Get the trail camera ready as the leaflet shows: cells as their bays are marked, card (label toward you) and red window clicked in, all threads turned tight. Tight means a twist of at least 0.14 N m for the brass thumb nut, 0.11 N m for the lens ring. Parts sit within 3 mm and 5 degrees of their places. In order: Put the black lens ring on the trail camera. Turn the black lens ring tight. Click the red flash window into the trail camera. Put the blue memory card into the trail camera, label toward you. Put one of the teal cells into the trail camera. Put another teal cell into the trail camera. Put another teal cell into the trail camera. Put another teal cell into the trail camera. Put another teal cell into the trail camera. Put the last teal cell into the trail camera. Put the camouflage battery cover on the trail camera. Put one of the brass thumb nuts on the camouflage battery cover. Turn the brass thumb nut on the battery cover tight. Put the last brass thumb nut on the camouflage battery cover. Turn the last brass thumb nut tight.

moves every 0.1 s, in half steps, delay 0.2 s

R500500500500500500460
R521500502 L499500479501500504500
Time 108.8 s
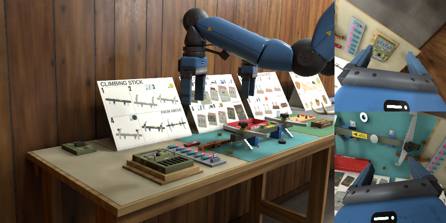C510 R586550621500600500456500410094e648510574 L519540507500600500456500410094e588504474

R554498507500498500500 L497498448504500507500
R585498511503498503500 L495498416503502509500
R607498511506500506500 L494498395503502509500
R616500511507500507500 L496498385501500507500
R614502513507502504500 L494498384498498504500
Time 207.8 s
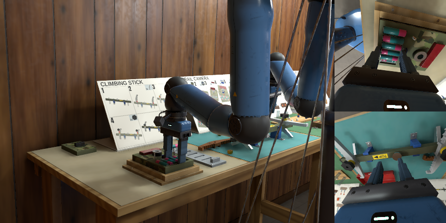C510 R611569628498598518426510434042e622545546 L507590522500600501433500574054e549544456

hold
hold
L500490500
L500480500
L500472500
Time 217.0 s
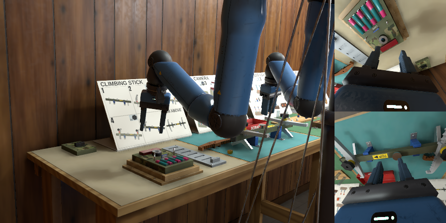C510 R611569628498598518426510434042e622544546 L481569536490599512401492486054e532543477

L406502522498442490500
L409504530503448495500
L414512548514466507500
L421522565524484520500
L426526573531494528500
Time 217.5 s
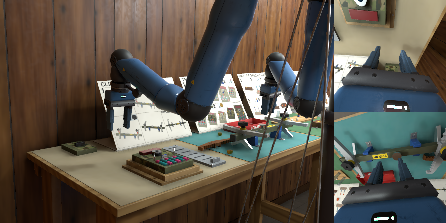C510 R611569628498598518426510434042e622544546 L453570544493599508424500435054e514536490

L429526577533498533500
L430524580535500534500
L432524579535502534500
L438528570530502530500
L447532561522502524500
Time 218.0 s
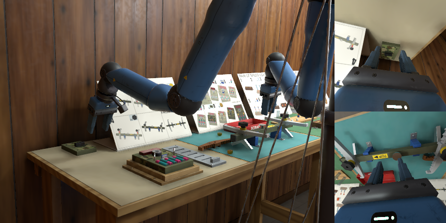C510 R611569628498598518426510434042e622544546 L432577565467588535428501431054e511534493

L463532547513502515500
L479532530
L491520514
hold
hold
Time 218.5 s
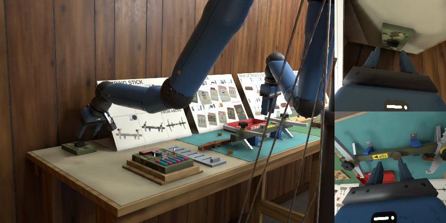C510 R611569628498598518426510434042e622544546 L421586577456577546428500431054e506530498

hold
hold
L502500501
hold
L502500501
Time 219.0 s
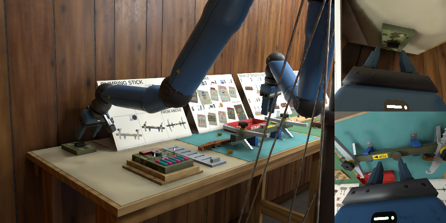C510 R611569628498598518426510434042e622544546 L421586577456577546427500431054e506530497

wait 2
L500500500
hold
L492504503502500501500
L481512509
L471522515
L467530518
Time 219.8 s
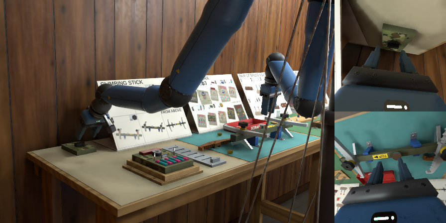C510 R611569628498598518426510434042e622544546 L420587578456576547427500431054e504529499

L474530519
L482522514
L492512507
L499504502
L500500500
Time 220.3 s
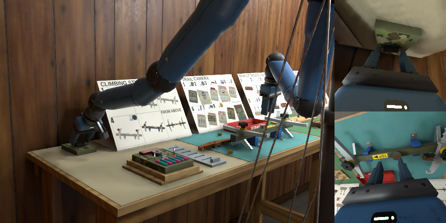C510 R611569628498598518426510434042e622544546 L413594583456576547427500431054e495519507

hold
L500498500500500500460
L500500500500500500460
L500500500500500500460
hold
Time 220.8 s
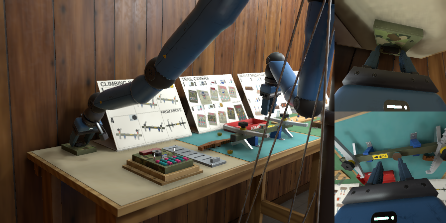C510 R611569628498598518426510434042e622544546 L413595583456576547427500431054e495518507

L500498500500500500460
hold
hold
hold
hold
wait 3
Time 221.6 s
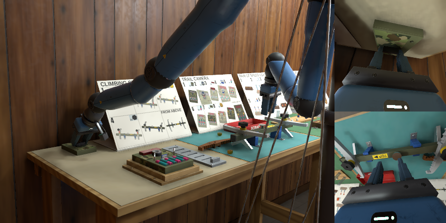C510 R611569628498598518426510434042e622544546 L413594583456576547427500431039e494518507

L501498498
hold
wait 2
L511494481
L525488456
L540492433
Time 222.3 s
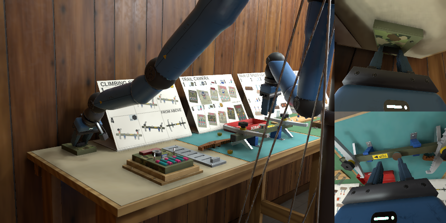C510 R611569628498598517426510434042e622544546 L414594581456577547427500431039e497521505

L550496417
L556500409
L557500407
L556502409
L553502410
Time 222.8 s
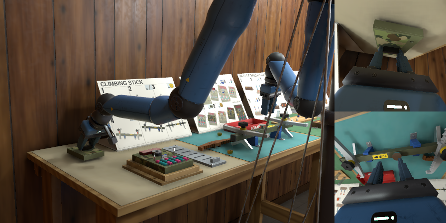C510 R611569628498598518426510434042e622544546 L427593559456576547427500431039e517539484

L553500410
L553502410
L550502417
L544502430
L530506450
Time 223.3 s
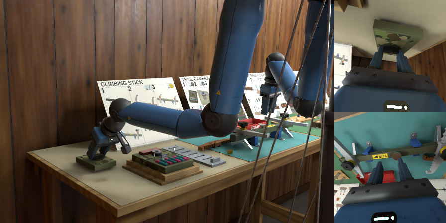C510 R611569628498598518426510434042e622544546 L441593534456576547427500431039e537545468

L518512471
L508508488
L502502496
hold
hold
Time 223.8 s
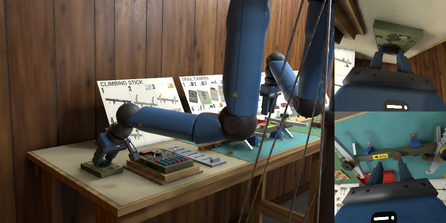C510 R611569628498598518426510434042e622544546 L446594527456576547427500431039e544545464

L500500500500500500514
hold
hold
hold
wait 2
L503496499500498500485
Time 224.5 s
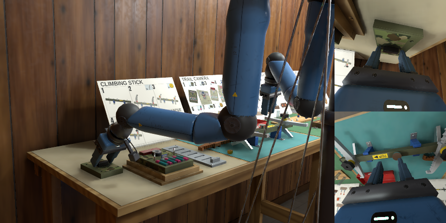C510 R611569628498598518426510434042e622544546 L446594527456576547427500431053e544545464

L506484492497492496500
L509476485494482493500
L507482486491464487500
L502492490487448481500
L498496495487440476500
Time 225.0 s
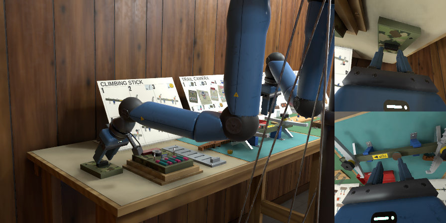C510 R611569628498598518426510434042e622544546 L447591524454581537439501421038e544545464

L497498496488438474500
L498500499490438473500
L500500500495438473500
L502500501499438473500
L504498502502438472500
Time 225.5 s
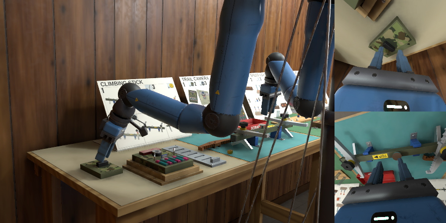C510 R611569628498598518426510434042e622544546 L447590523464593503494500400038e532544473

L503498504506440472500
L502498505508440473500
L501500507509442476500
L501498507512446479500
L502498505512458484500
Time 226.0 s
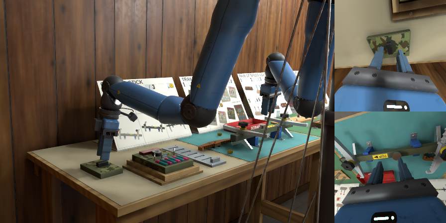C510 R611569628498598518426510434042e622544546 L448590525490599495550500413038e519540482

L502498505510470489500
L501498503504484495500
hold
L499500502500500500500
hold
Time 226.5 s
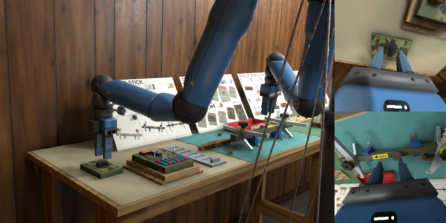C510 R611569628498598518426510434042e622544546 L448590526500600500570500428038e515539483

L500502500
L502516496
L501532494
L499530497
L500520500
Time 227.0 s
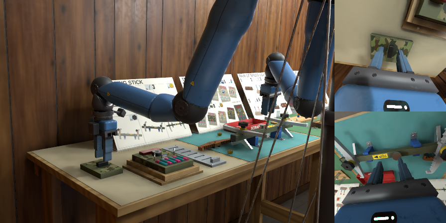C510 R611569628498598518426510434042e622544546 L448594525500600500570500428038e515539482

L500510500
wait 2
L500500500500500500462
hold
L500498500
hold
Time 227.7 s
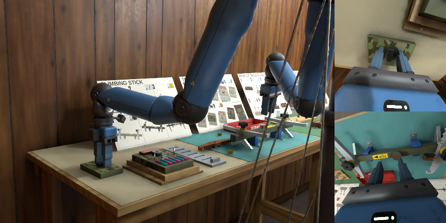C510 R611569628498598518426510434042e622544546 L448597525500600500570500428038e515539482

hold
hold
hold
L500500500
hold
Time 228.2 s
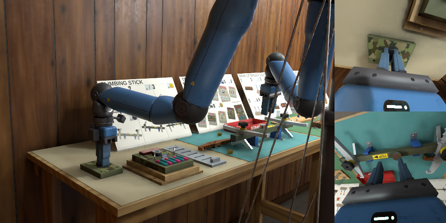C510 R611569628498598518426510434042e622544546 L448597525500600500570500428013e515539482

hold
L500486500
L500468500
L500450500
L500438500500502500500
L503428499500516500500
L507422499502532501500
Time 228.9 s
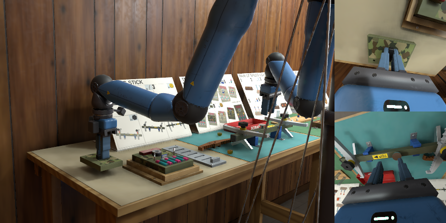C510 R611569628498598518426510434042e622544546 L448587525500600500569500428013e515538483

L513420501507540510500
L522422501510544520500
L547440498509550524500
L572464496505556522500
L590484496502562519500
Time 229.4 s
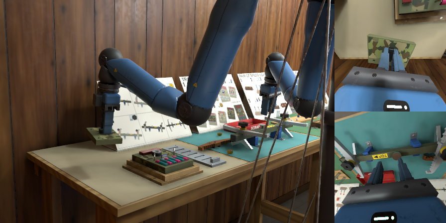C510 R611569628498598517426510434042e622544546 L454566525488599508535512407013e521541479

L604496496499566515500
L606500495499568513500
L606500495497572512500
L609502494494574513500
L606502495492574512500
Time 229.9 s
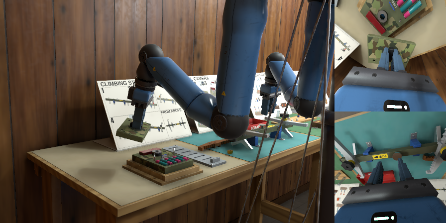C510 R611569628498598517426510434042e622544546 L482564524481596519470513405013e544545464

L593500495494566508500
L572500496495552506500
L541502497496530503500
hold
hold
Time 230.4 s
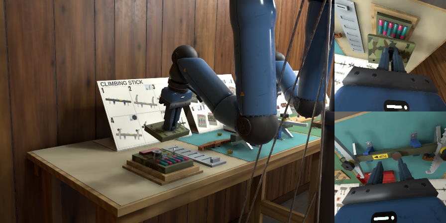C510 R611569628498598518426510434042e622544546 L504564522484596523426503433013e553543450

hold
hold
hold
R501494498 L500494500
R500482500e499482502 L500482500e501482498
R499470502e500468500 L500470500e502468496
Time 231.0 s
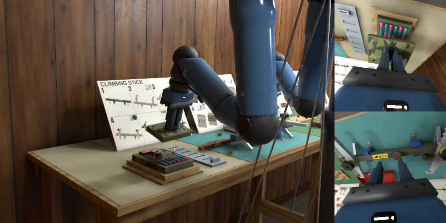C510 R611569628498598517426510434042e622544546 L504564522485596523425504433013e553543450

R500470500e500466500 L500470500e502466496
R501482498e500480500 L501482498e501480498
hold
hold
hold
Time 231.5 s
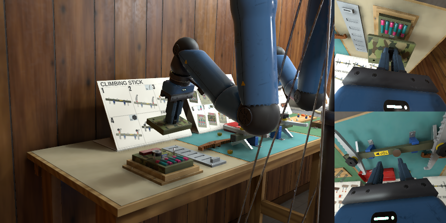C510 R611563628498598518426510434042e622538546 L504558522485596523426504433013e553537450

hold
hold
L503516499494500495500
L505538498486500491500
L504558495478500485500
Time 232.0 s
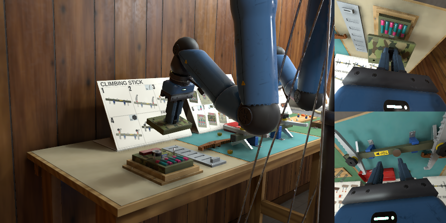C510 R611563628498598518426510434042e622538546 L504559522486597521426504433013e553537451

L505572494474500481500
L504574495478500485500
L504566497485500491500
L502548496494500495500
L501532498
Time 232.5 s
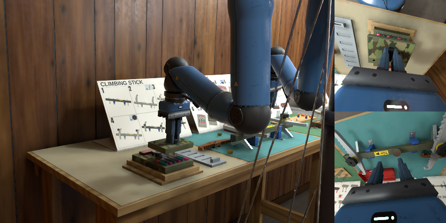C510 R611563628498598517426510434042e622538546 L505578521499600501426500433013e549538456

L501522498500500500500
L500516500
L500512500
L500508500
L500504500
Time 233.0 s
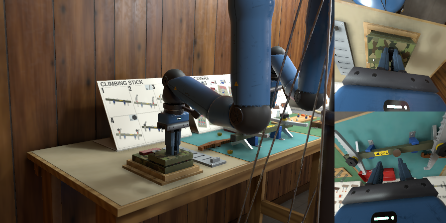C510 R611563628498598518426510434042e622538546 L505585521500600500426500433013e549538455

hold
hold
L500500500500500500517
hold
hold
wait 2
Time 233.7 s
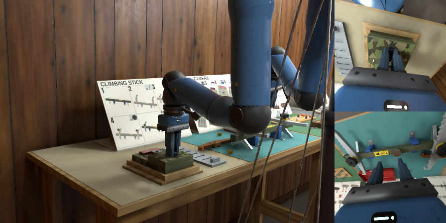C510 R611563628498598518426510434042e622538546 L505585521500600500426500433017e549538456

hold
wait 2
R475500477501482498500 L500490500
R450500452502460496500 L499478497500502500500
R432498433504444495500 L493454488502508501500
R423498424504436495500 L481434474504514502500
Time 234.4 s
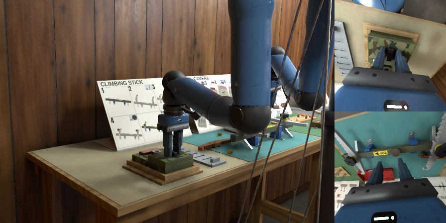C510 R607563625497598518433511427042e622539541 L505584521500600500426500433030e549538456

R418498420503430495500 L467440453506510507500
R417500422503426495500 L454456439508500511500
R417500422504424495500 L447474429507494510500
R417500422504422495500 L443488423501492507500
R417500422502422496500 L439496414497492505500
